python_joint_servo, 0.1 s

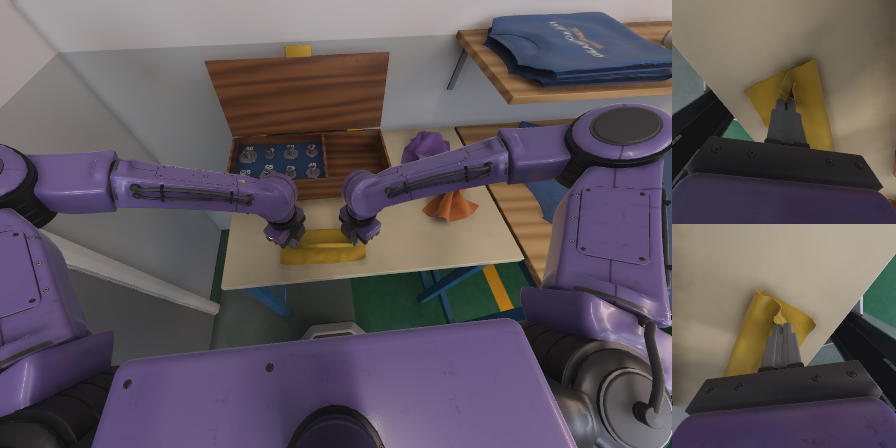R joints 109 34 59 122 -65 -77 -21, 383 -89 45, 0 0 -100, -82 -57 0, 2. L joints 110 32 57 119 -64 -74 -23, 393 87 43, 0 0 -100, 82 -57 0, 2. Torso joints 699. Base. Head -6 60. Camera 116 -7 608, 49 -5 -87, -10 -100 0
right.servo_j([1.908, 0.591, 1.028, 2.127, -1.130, -1.336, -0.361])
right.gripper.move(0.002)
left.servo_j([1.928, 0.558, 0.999, 2.085, -1.110, -1.299, -0.402])
left.gripper.move(0.002)
torso.move(0.699)
base.move(0.000, 0.000, 0.000)
head.move(-0.098, 1.050)

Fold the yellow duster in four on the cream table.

right.servo_j([1.919, 0.592, 1.030, 2.112, -1.107, -1.342, -0.352])
left.servo_j([1.938, 0.554, 1.002, 2.068, -1.087, -1.305, -0.390])
left.gripper.move(0.001)
